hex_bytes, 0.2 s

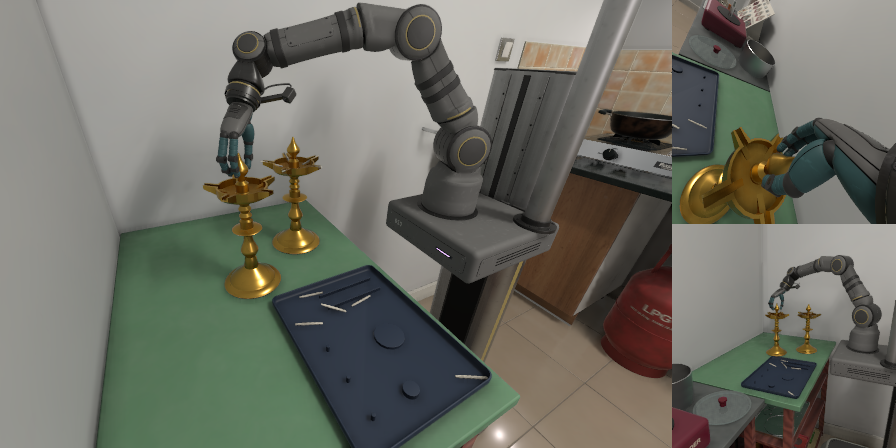R -175 190 564, 0 100 0, -27 0 -96, 34, tips 13 16 105, 18 63 105, 4 62 105. Base. Camera 467, 2 48 88, 100 -4 0

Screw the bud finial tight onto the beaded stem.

7FE7FE80480B8063D8952800800800800800800800800800800800800
